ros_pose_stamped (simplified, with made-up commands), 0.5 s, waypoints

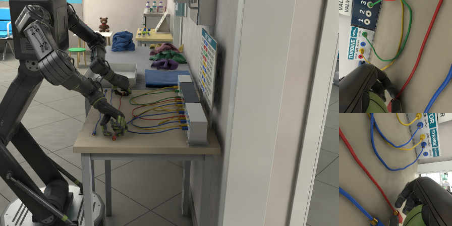R 344 -327 4, 0 -56 -83, 100 0 0, 6, tips 17 32 106, 18 62 108, 6 43 74, -10 40 66, -21 39 60. L 346 223 0, 9 53 -84, -98 18 0, 0, tips 18 -36 106, 19 -55 107, 7 -45 63, -10 -43 56, -22 -42 51. Base. Camera 465 -1667 597, 6 94 -34, 100 -6 3
right_pose: {position: {x: 0.3439, y: -0.3271, z: 0.0036}, orientation: {x: 0.676, y: 0.676, z: -0.206, w: 0.207}}
right_gripper: {position: 0.0056}
right_thumb: {thumb_x: 0.0173, thumb_y: 0.0320, thumb_z: 0.1061}
right_index: {index_x: 0.0179, index_y: 0.0618, index_z: 0.1076}
right_middle: {middle_x: 0.0064, middle_y: 0.0432, middle_z: 0.0742}
right_ring: {ring_x: -0.0102, ring_y: 0.0400, ring_z: 0.0659}
right_little: {little_x: -0.0212, little_y: 0.0393, little_z: 0.0597}
left_pose: {position: {x: 0.3464, y: 0.2227, z: -0.0002}, orientation: {x: -0.615, y: 0.738, z: 0.181, w: 0.214}}
left_gripper: {position: 0.0000}
left_thumb: {thumb_x: 0.0178, thumb_y: -0.0363, thumb_z: 0.1058}
left_index: {index_x: 0.0188, index_y: -0.0548, index_z: 0.1071}
left_middle: {middle_x: 0.0068, middle_y: -0.0448, middle_z: 0.0626}
left_ring: {ring_x: -0.0101, ring_y: -0.0426, ring_z: 0.0557}
left_little: {little_x: -0.0221, little_y: -0.0417, little_z: 0.0507}
base: {forward: 0.0000, left: 0.0000, turn_left: 0.000}

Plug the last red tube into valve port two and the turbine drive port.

right_pose: {position: {x: 0.3443, y: -0.3273, z: 0.0008}, orientation: {x: 0.673, y: 0.681, z: -0.204, w: 0.204}}
right_gripper: {position: 0.0064}
right_thumb: {thumb_x: 0.0174, thumb_y: 0.0326, thumb_z: 0.1070}
right_index: {index_x: 0.0179, index_y: 0.0615, index_z: 0.1077}
right_middle: {middle_x: 0.0064, middle_y: 0.0435, middle_z: 0.0737}
right_ring: {ring_x: -0.0103, ring_y: 0.0399, ring_z: 0.0658}
right_little: {little_x: -0.0208, little_y: 0.0393, little_z: 0.0599}
left_pose: {position: {x: 0.3463, y: 0.2236, z: -0.0010}, orientation: {x: -0.615, y: 0.737, z: 0.182, w: 0.214}}
left_thumb: {thumb_x: 0.0183, thumb_y: -0.0410, thumb_z: 0.1033}
left_index: {index_x: 0.0197, index_y: -0.0493, index_z: 0.1044}
left_middle: {middle_x: 0.0069, middle_y: -0.0449, middle_z: 0.0625}
left_ring: {ring_x: -0.0106, ring_y: -0.0421, ring_z: 0.0562}
left_little: {little_x: -0.0218, little_y: -0.0417, little_z: 0.0506}
base: {forward: 0.0006, left: -0.0001, turn_left: 0.000}
